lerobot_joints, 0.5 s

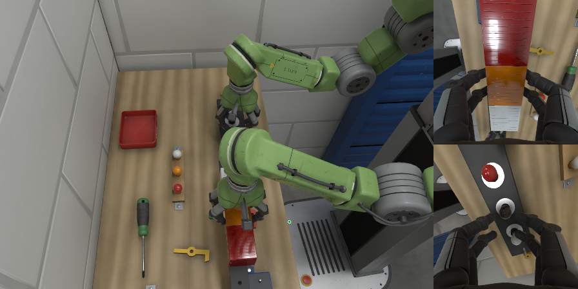R joints -1 -22 48 89 114 154 139, 416 -192 96, 0 0 -100, 91 -41 0, 34, tips 18 -25 146, 18 25 147, -18 25 147, -18 -25 147. L joints -15 -13 63 65 115 154 -55, 475 91 141, 0 0 -100, 100 -8 0, 52, tips 18 34 146, 18 -34 146, -18 -34 146, -18 34 146. Torso joints 805. Base. Camera 582 393 881, -10 -55 -83, -99 16 2
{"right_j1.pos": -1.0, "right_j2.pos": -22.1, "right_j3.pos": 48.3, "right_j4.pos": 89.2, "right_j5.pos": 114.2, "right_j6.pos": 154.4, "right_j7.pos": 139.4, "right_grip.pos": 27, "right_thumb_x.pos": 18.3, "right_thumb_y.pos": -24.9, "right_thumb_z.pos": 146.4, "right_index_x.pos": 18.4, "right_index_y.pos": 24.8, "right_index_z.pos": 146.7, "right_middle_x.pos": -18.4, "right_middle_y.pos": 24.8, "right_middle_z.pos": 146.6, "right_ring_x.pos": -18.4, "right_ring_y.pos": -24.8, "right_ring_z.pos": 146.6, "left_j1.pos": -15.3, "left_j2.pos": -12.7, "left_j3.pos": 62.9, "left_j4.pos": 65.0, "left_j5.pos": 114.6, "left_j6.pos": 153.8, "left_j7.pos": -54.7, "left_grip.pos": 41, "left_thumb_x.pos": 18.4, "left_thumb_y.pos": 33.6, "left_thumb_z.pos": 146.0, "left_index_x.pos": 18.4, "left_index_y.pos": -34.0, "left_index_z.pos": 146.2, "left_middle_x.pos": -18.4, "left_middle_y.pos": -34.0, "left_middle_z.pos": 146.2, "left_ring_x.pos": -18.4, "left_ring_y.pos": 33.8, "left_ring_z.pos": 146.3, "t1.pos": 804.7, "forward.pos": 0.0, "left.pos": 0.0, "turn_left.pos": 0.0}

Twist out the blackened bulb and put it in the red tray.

{"right_j1.pos": -1.2, "right_j2.pos": -20.3, "right_j3.pos": 42.3, "right_j4.pos": 90.7, "right_j5.pos": 120.1, "right_j6.pos": 147.5, "right_j7.pos": 145.4, "right_grip.pos": 10, "right_thumb_x.pos": 18.3, "right_thumb_y.pos": -12.6, "right_thumb_z.pos": 146.4, "right_index_x.pos": 18.4, "right_index_y.pos": 12.6, "right_index_z.pos": 146.7, "right_middle_x.pos": -18.4, "right_middle_y.pos": 12.5, "right_middle_z.pos": 146.6, "right_ring_x.pos": -18.4, "right_ring_y.pos": -12.6, "right_ring_z.pos": 146.6, "left_j1.pos": -15.3, "left_j2.pos": -12.8, "left_j3.pos": 62.9, "left_j4.pos": 65.1, "left_j5.pos": 114.6, "left_j6.pos": 153.8, "left_j7.pos": -54.7, "left_grip.pos": 29, "left_thumb_x.pos": 18.4, "left_thumb_y.pos": 12.5, "left_thumb_z.pos": 139.8, "left_index_x.pos": 18.4, "left_index_y.pos": -3.7, "left_index_z.pos": 136.3, "left_middle_x.pos": -18.4, "left_middle_y.pos": -2.1, "left_middle_z.pos": 136.3, "left_ring_x.pos": -18.4, "left_ring_y.pos": 3.6, "left_ring_z.pos": 136.4, "t1.pos": 805.1, "forward.pos": -0.1, "left.pos": -0.1, "turn_left.pos": 0.0}
